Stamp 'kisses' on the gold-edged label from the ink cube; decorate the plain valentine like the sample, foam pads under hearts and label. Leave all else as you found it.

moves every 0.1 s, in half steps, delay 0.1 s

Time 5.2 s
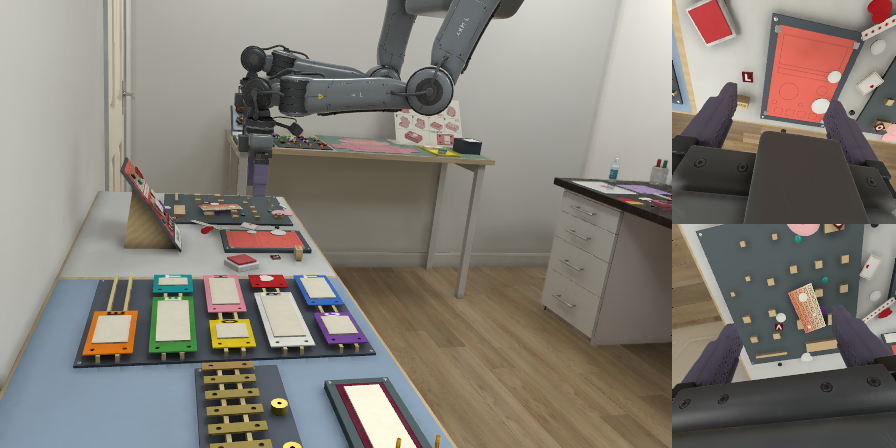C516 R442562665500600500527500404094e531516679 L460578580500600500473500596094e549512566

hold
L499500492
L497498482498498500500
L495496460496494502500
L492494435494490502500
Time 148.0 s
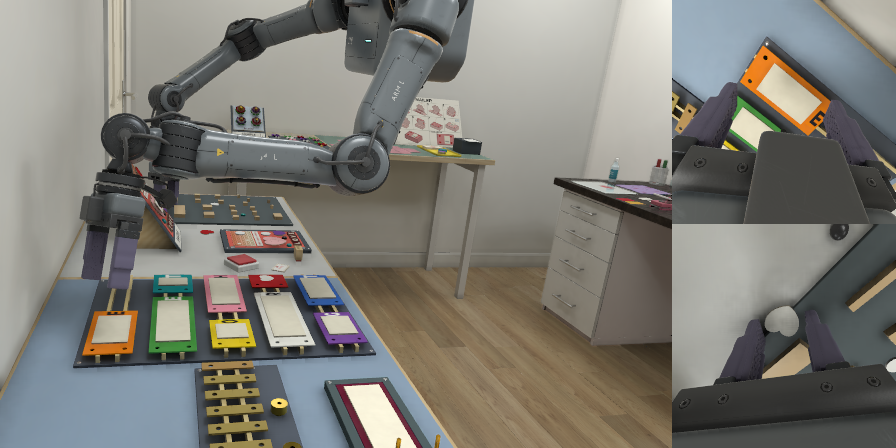C516 R391612643500600501537499593044e434495681 L422589455495595468433521572094e513543494

R498502500500500500486
hold
R498502500500500502500
hold
R500502500
R500502500500500500495
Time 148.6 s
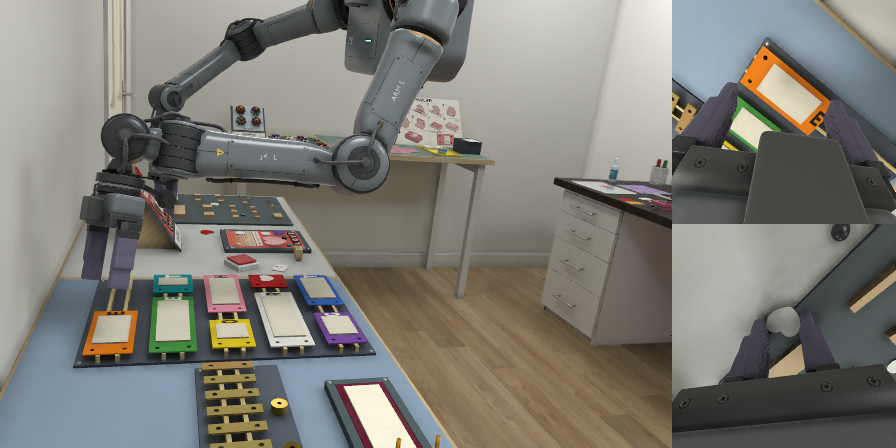C516 R391612643500600500536500593033e434495681 L422589455495595468433521572094e513543494

hold
hold
R500490500
R500478500
R500468500
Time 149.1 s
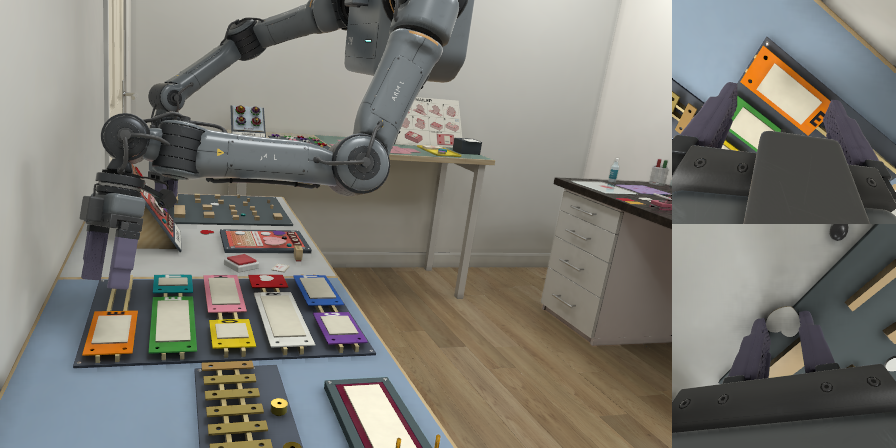C516 R391610643500600500536500593033e434495681 L423589455495595468433521572094e513543494

R502464500
R508462495500506500500
R519466489500514500500
R535480480500528500500
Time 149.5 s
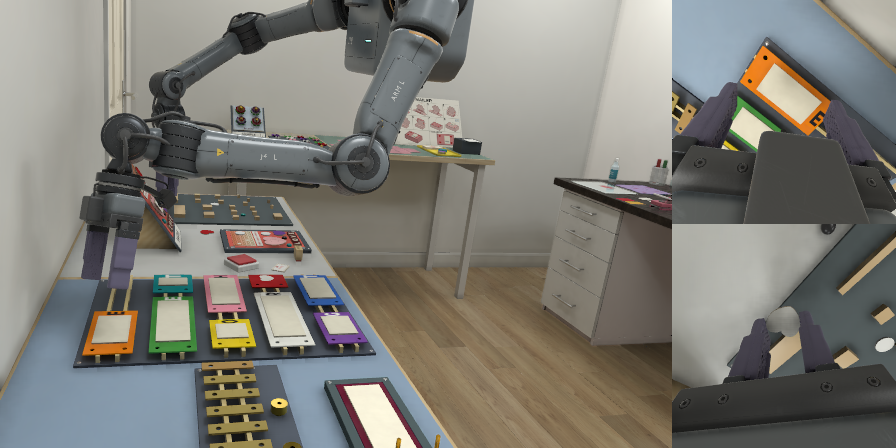C516 R392602642499600500540500592033e435491685 L422589455495595468433521572094e513543494

R552494471500540498500
R569502462500552498500e509508511
R579502455500562500500e509512509
R583500453500566500500e510516507
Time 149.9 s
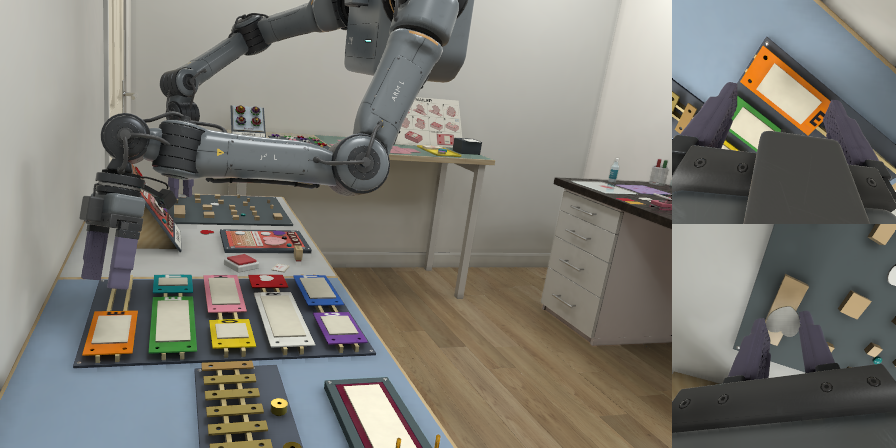C516 R405601635500600500568500573033e437491688 L422589455495595468433521572094e513543494

R585500453498566500500
R583500453500566500500
R583502453500566498500
R583502451500566498500
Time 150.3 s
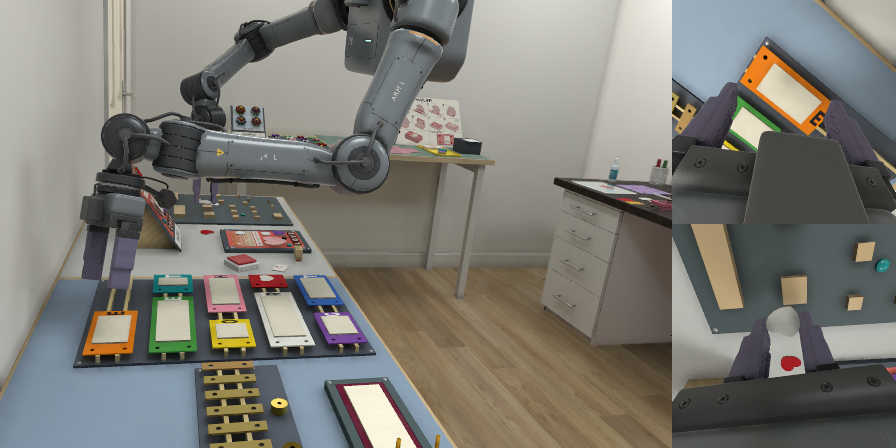C516 R423601625499600500595500531033e439496688 L423589455495595468433521572094e513543494

R583500451500566500500
R583500453500566500500
R583500453500566500500e496532466
R583502453500566500500
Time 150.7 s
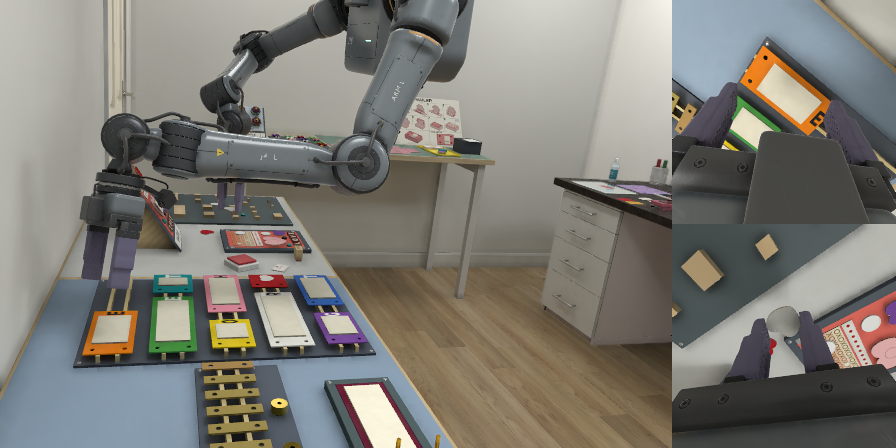C516 R442601614500600500598500481033e439503684 L423589455495595468433521572094e513543494

R581502453498564500500e493530451
R573506459498556498500e489522447
R558514468500546498500e489516449
R539524479500534498500e493512459
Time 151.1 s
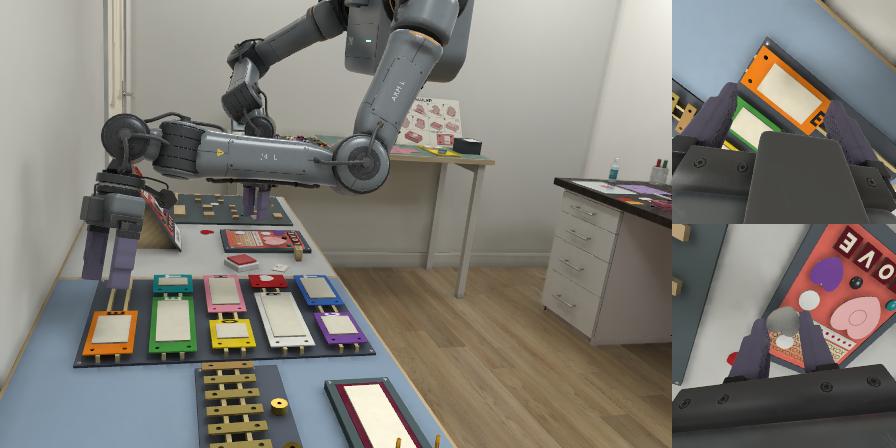C516 R459602605500600500581500441033e438510673 L423589455495595468433521572094e513543494

R523532487500522500500e500514474
R510530495
R504524498500502500500
R500516502
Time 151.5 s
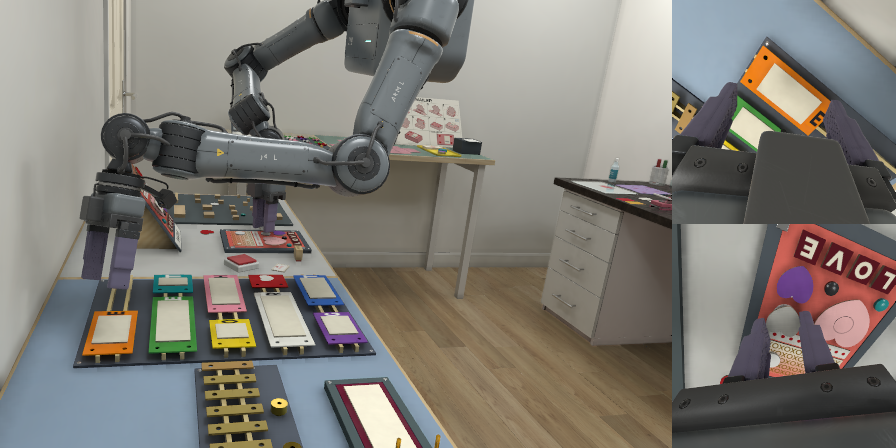C516 R464608602500600500572500430033e437513667 L423589455495595468433521572094e513543494

R500510500
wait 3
R498500500500500500510
R500500500500500500506
R500500500
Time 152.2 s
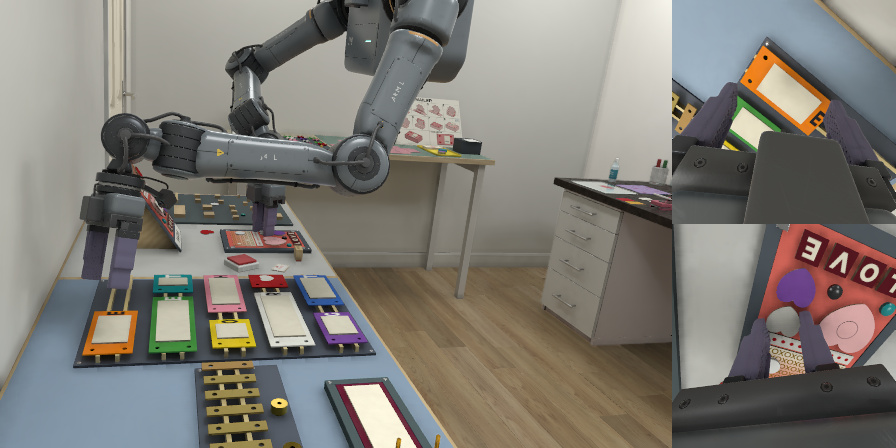C516 R464610602500600500572500430033e438514667 L422589455495595468433521572094e513543494

hold
hold
hold
R500494500
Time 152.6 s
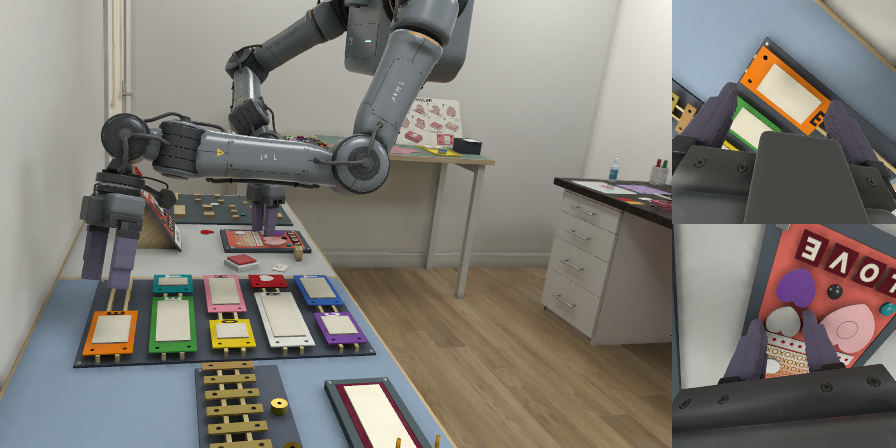C516 R464610602500600500572500430039e438514667 L422589455495595468433521572094e513543494

R500484500
R496474502500496500500
R494466502500490500500
R488466499500480500500
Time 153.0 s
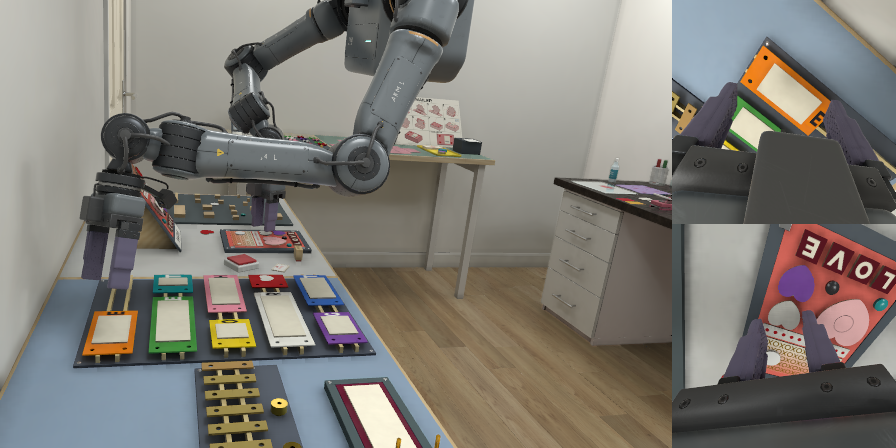C516 R463606602500600500573500432039e437513667 L423589455495595468433521572094e513543494

R480474499500466500500
R470484500500452500500
R464494500500440500500e486472501
R460500499500436500500e486472499
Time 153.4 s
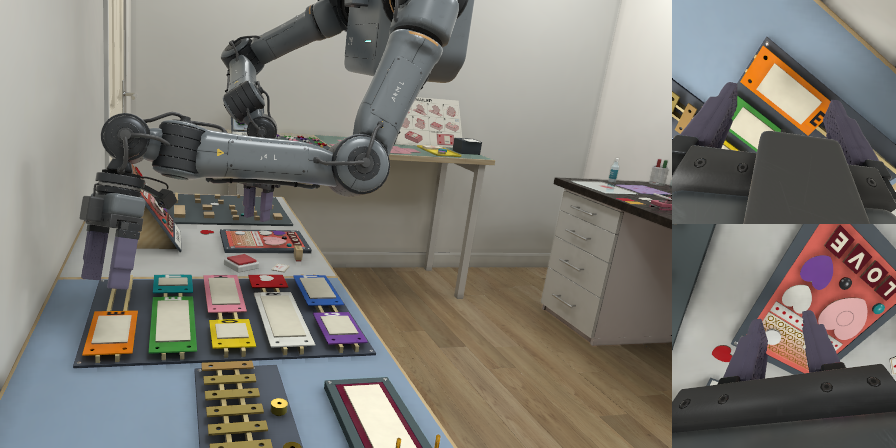C516 R459601602500600500587500451039e435508668 L422589455495595468433521572094e513543494

R460500501500434500500e488474499
R460500501500432500500
R460500501500432500500
R460500501500434500500
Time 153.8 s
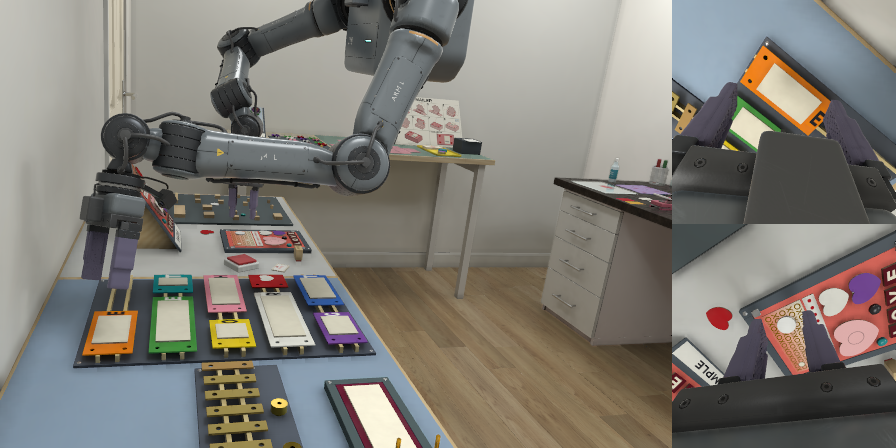C516 R449601602500600500600500507039e432502668 L422589455495595468433521572094e513543494

R460500501500434500500
R460500499500432500500
R460500499500432500500e489476491
R460500499500432502500e488474493
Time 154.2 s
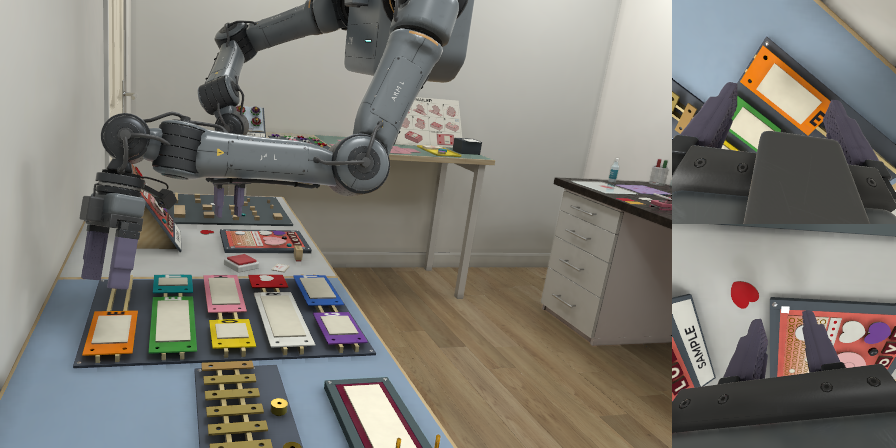C516 R440601602500600500584500555039e430498667 L422589455495595468433521572094e513543494

R460500501500432502500e491478491
R464504502500438500500e493484491
R468514500500448500500e493488488
R476518498500460500500e495494488
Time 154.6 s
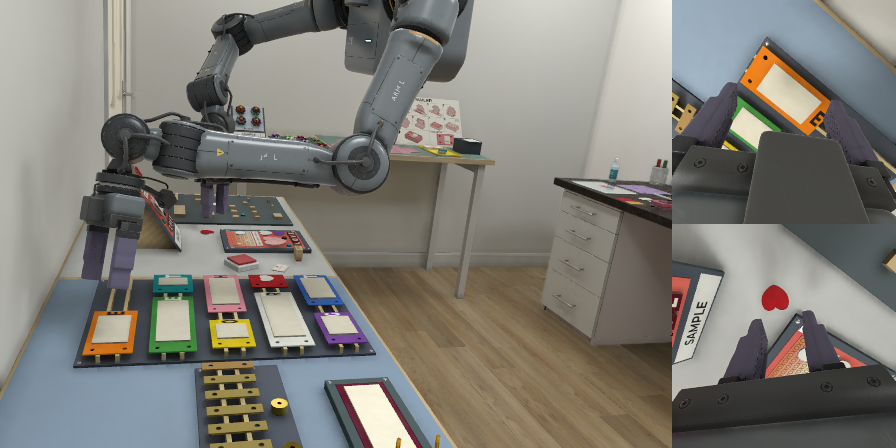C516 R432602603500600500548500588039e428493666 L422589455495595468433521572094e513543494

R484512499500474500500
R492508501500486500500
hold
hold
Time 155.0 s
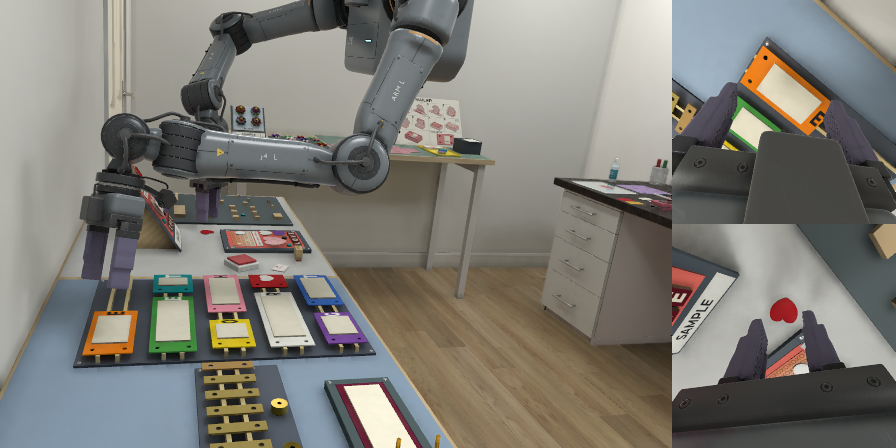C516 R428604603500600500532500595039e427492663 L422589455495595468433521572094e513543494

hold
R500508500500490500500
R500516500500478500500
R502520498500476500500
R500520498500478500500
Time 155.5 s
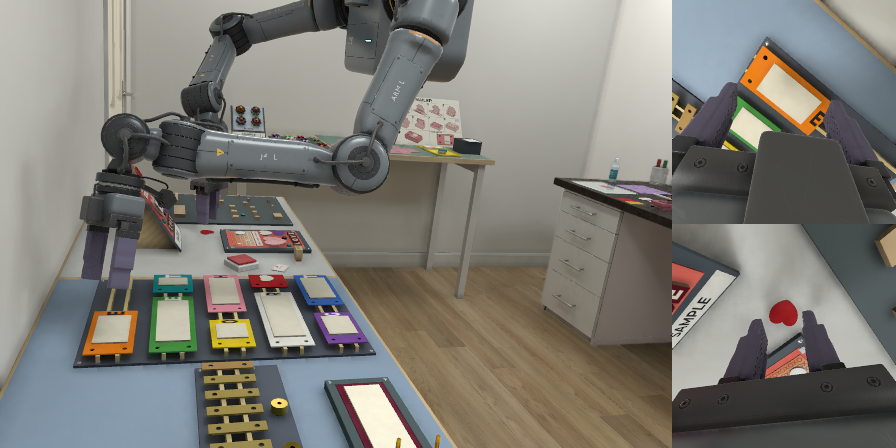C516 R428606603500600500524500597039e427493663 L422589455495595468433521572094e513543494

R500524500500486500500
R500526500
R500522500
R500514500
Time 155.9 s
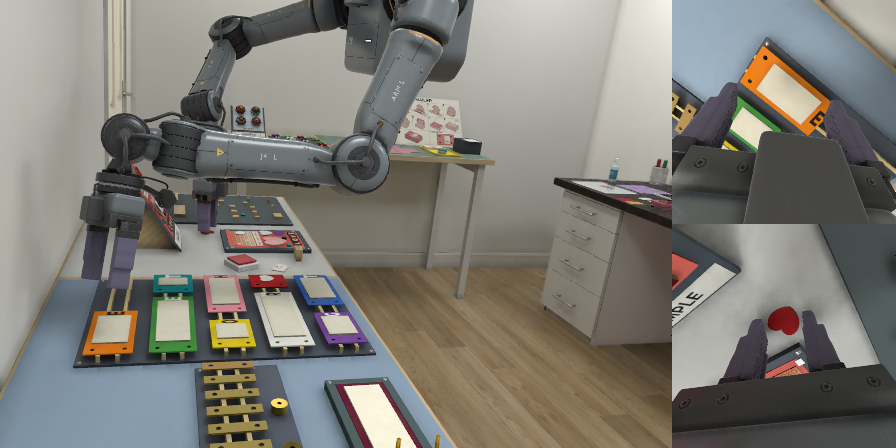C516 R429611602500600500514500599039e427496661 L422589455495595468433521572094e513543494

R500506500
hold
hold
R500502500500500500491
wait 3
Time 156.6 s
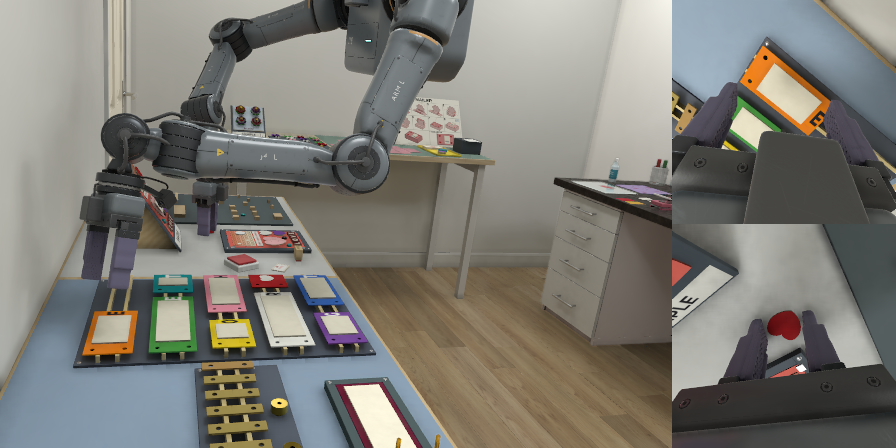C516 R429613602500600500514500599038e427497660 L422589455495595468433521572094e513543494

hold
R500502500500500500495
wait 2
R500490500
R500478500500502500500
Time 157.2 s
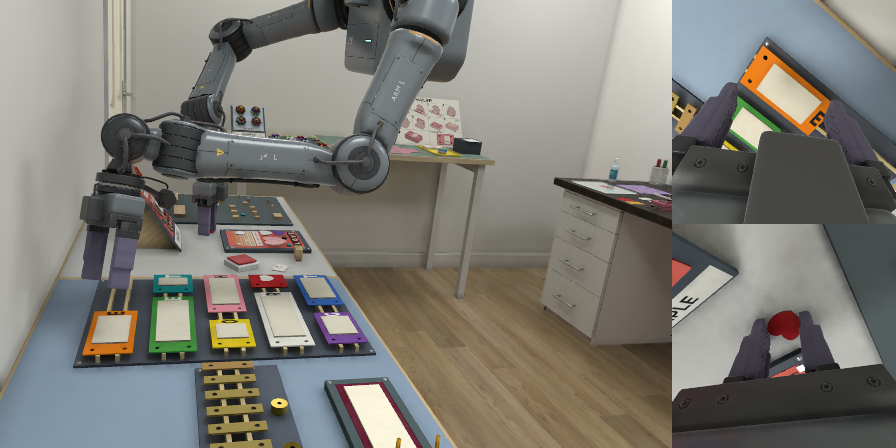C516 R429613602500600500514500599033e427497660 L422589455495595468433521572094e513543494

R500468500500506500500
R504462498500514500500
R510458499500526500500
R514458497500540500500
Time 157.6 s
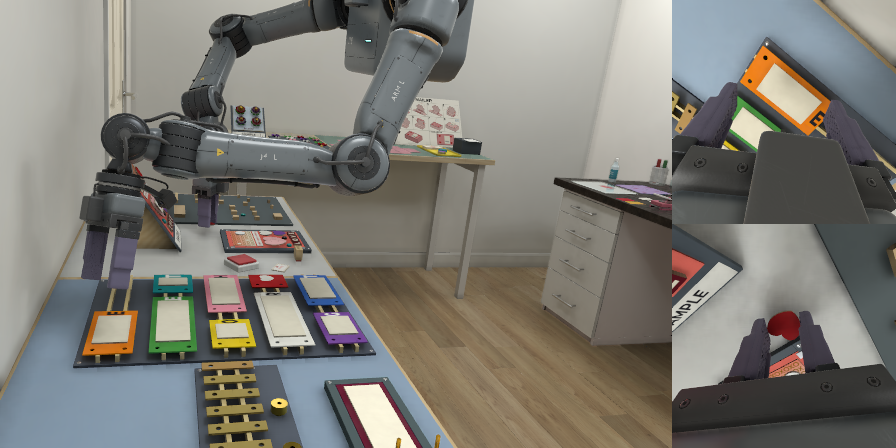C516 R429607602500600500519500598033e427494662 L422589455495595468433521572094e513543494

R518472495500552500500e500494506
R520492495500560500500
R520500495500564500500
R522500495500566498500
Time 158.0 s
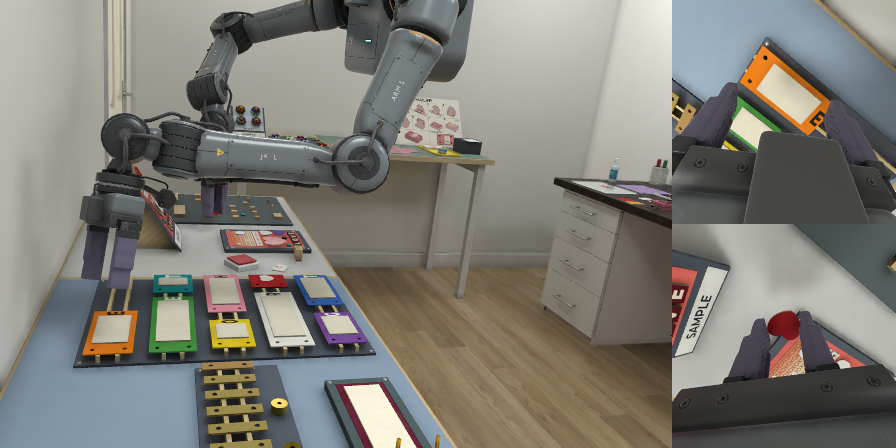C516 R433601601499600500554500584033e427493665 L422589455495595468433521572094e513543494

R522500495500564498500
R520502495500564500500
R522502495500566500500
R522500495500566500500e506516498
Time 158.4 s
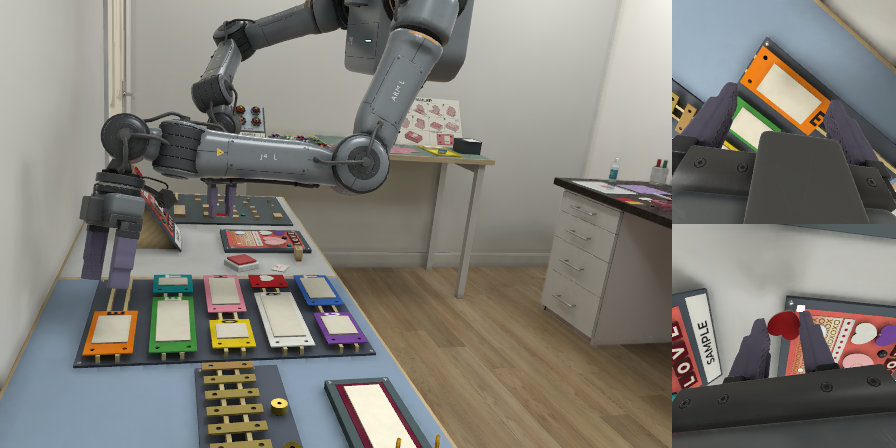C516 R437601600500600500588500548033e429498666 L422589455495595468433521572094e513543494

R520500495500564500500e504512498
R520500493500564500500
R522500493500564500500
R522500495500564500500
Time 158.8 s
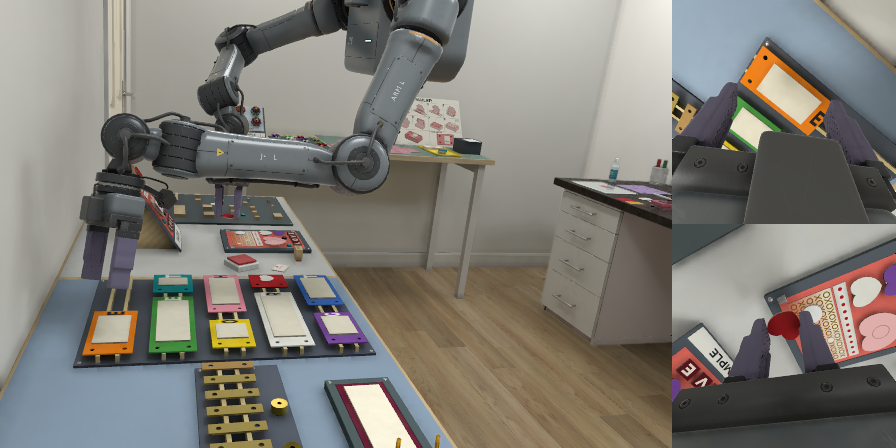C516 R442601599500600500600500500033e431501666 L422589455495595468433521572094e513543494

R522500495500564500500
R520500495500564500500
R518504495500556500500
R514512497500546500500e506512496
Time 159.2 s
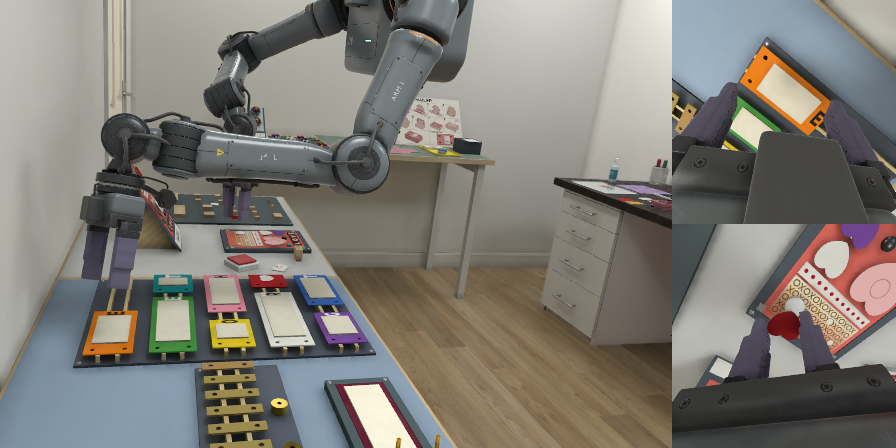C516 R447601598500600500588500453033e433506666 L422589455495595468433521572094e513543494

R510522499500532500500
R506530498500520500500
R504530500
R500524500
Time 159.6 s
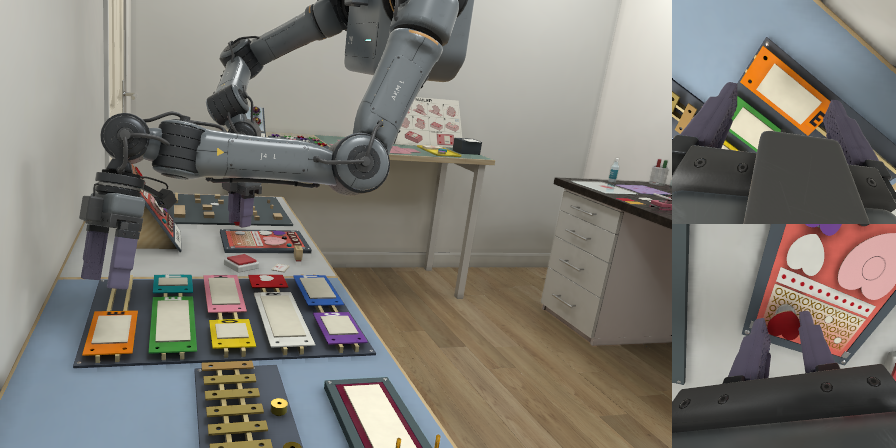C516 R449605598500600500573500431033e435510665 L422589455495595468433521572094e513543494

R500518500500500500500
R500510500
R500504500
hold
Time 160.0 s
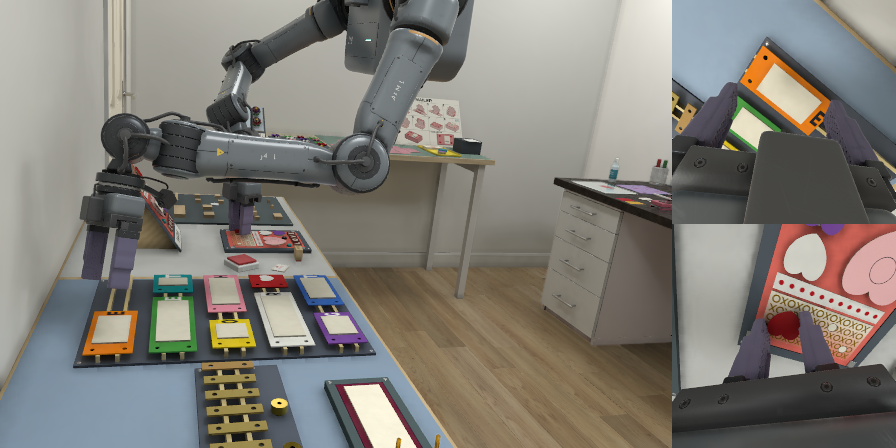C516 R450609597500600500572500431033e436511664 L422589455495595468433521572094e513543494

hold
R500500500500500500510
R500500500500500500505
hold
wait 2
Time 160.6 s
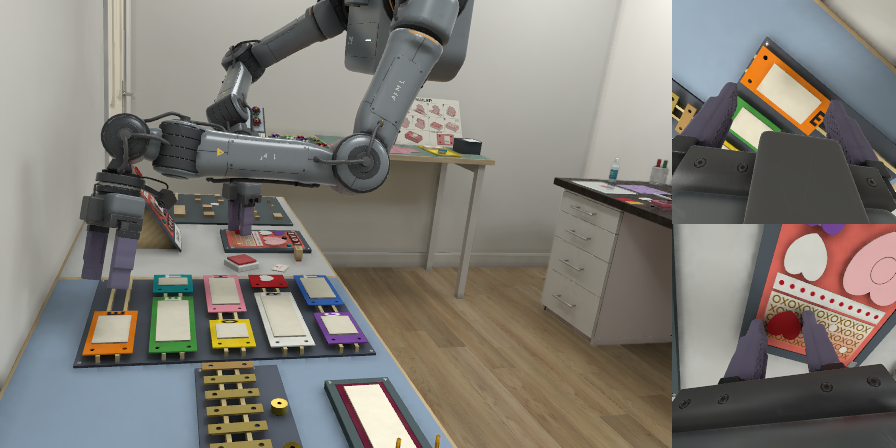C516 R450609598500600500572500431043e436512664 L422589455495595468433521572094e513543494

hold
R500494500
R500484500
R496474504500502500500
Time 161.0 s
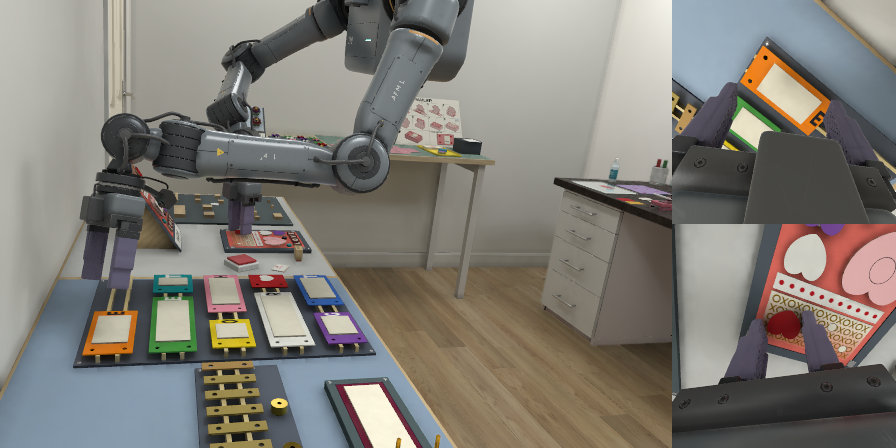C516 R450608598500600500572500431038e436511664 L423589455495595468433521572094e513543494

R487466511
R472466524500506500500
R457476539500510500500
R442488554500512500500
